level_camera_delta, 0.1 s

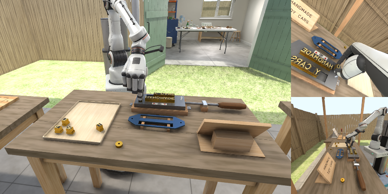R -27 368 700, 0 100 -6, -13 -6 -99, 6, tips 21 46 177, 22 86 179, 9 62 105, -14 57 93, -30 55 85. Base. Camera 1294, 0 47 88, 100 1 0

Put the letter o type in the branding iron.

R500500500500500500494t501512496i501488496m500499495r500500496l500501496 B500500500
